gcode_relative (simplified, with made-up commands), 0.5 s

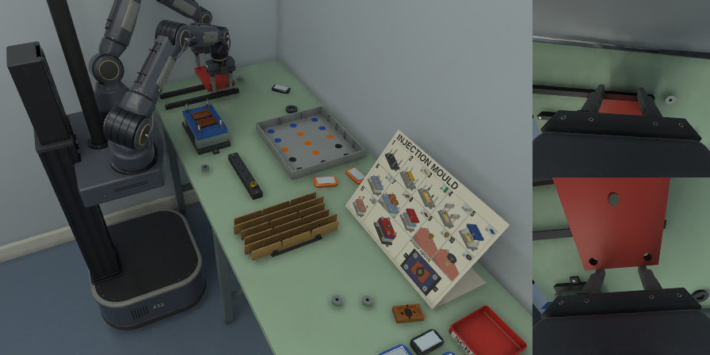R 493 183 82, 0 -4 -100, 100 1 0, 60. L 490 383 87, 0 3 -100, 100 2 0, 60. Base. Camera 3 -1388 1058, 30 68 -67, 92 -40 0

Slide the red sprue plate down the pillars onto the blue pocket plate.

T1 G91 G1 X-14.5 Y-31.8 Z40.1 A0.0 B0.0 C0.0 S59.9
T2 G91 G1 X-15.2 Y-31.3 Z40.0
